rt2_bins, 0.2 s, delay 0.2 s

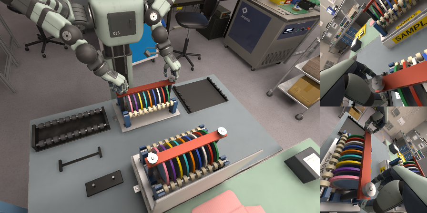R 478 -127 188, 0 0 -100, 53 85 0, 25, tips 13 13 104, 12 66 106, 6 36 62, -8 33 56. L 476 127 188, 0 -1 -100, -88 -47 0, 25, tips 12 -13 104, 13 -66 105, 6 -37 62, -8 -34 55. Base. Camera 1009 -220 734, -55 32 -77, 41 91 9

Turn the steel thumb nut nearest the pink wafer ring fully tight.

0 128 128 128 128 128 128 176 128 128 128 128 128 128 128 128 128 128 128 128 129 127 128 128 128 128 176 128 128 128 128 128 128 128 128 128 128 128 128 128 128 128
